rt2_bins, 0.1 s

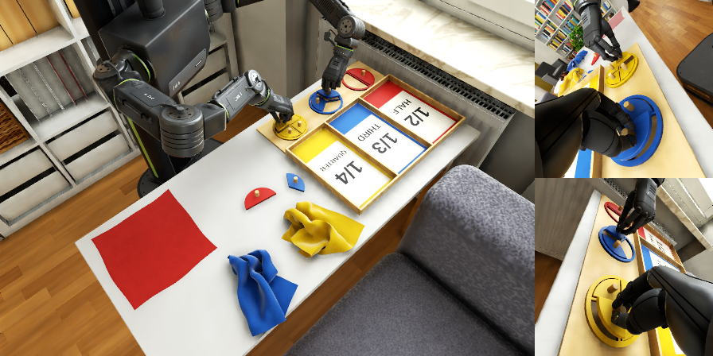R 421 54 45, 1 0 -100, 72 70 0, 4, tips 13 30 104, 20 45 105, 5 48 105, -8 36 47, -18 35 43. L 498 252 42, 1 -1 -100, 7 100 -1, 3, tips 13 -30 104, 20 -45 105, 5 -47 105, -9 -36 47, -18 -35 43. Base. Camera 834 -699 926, -31 49 -81, 87 48 -5

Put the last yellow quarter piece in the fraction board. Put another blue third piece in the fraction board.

0 127 128 127 126 125 128 255 128 128 128 128 128 128 128 128 128 128 128 128 128 128 128 128 128 127 127 126 126 255 128 128 128 128 128 128 128 128 128 128 128 128 128 128 128 128 128 128
